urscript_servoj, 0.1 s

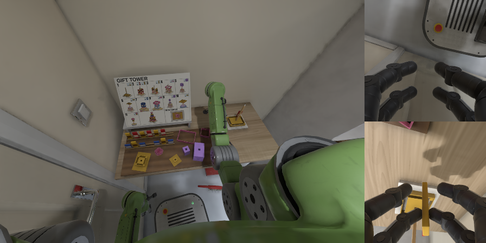R joints 11 1 53 65 105 140 97, 535 -374 979, 7 -37 -93, 99 16 1, 30, tips 18 -23 147, 18 23 146, -18 10 147, -18 -10 147. L joints -4 -58 41 85 23 -81 38, 196 190 678, 0 0 -100, -98 -20 0, 21, tips 18 18 146, 18 -18 147, -18 -18 147, -18 18 147. Torso joints 751. Base. Head -14 53. Camera 103 -18 1589, 58 -14 -80, -24 -97 0
servoj([0.1879, 0.0183, 0.9165, 1.1343, 1.8247, 2.4383, 1.6981]) # right
rq_move(194) # right
set_thumb([0.018, -0.023, 0.147]) # right
set_index([0.018, 0.023, 0.146]) # right
set_middle([-0.018, 0.010, 0.147]) # right
set_ring([-0.018, -0.010, 0.147]) # right
servoj([-0.0659, -1.0038, 0.7113, 1.4867, 0.3996, -1.4105, 0.6682]) # left
rq_move(214) # left
set_thumb([0.018, 0.018, 0.146]) # left
set_index([0.018, -0.018, 0.147]) # left
set_middle([-0.018, -0.018, 0.147]) # left
set_ring([-0.018, 0.018, 0.147]) # left
set_torso([0.751])
set_base([0.000, 0.000, 0.0000])
set_head([-0.2425, 0.9296])

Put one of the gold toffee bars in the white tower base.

servoj([0.2395, 0.1566, 0.8451, 1.0412, 1.7981, 2.4514, 1.8008]) # right
rq_move(193) # right
set_thumb([0.018, -0.024, 0.147]) # right
set_index([0.018, 0.023, 0.147]) # right
set_middle([-0.018, 0.002, 0.143]) # right
set_ring([-0.018, -0.002, 0.143]) # right
rq_move(213) # left
set_base([0.000, 0.000, 0.0001])
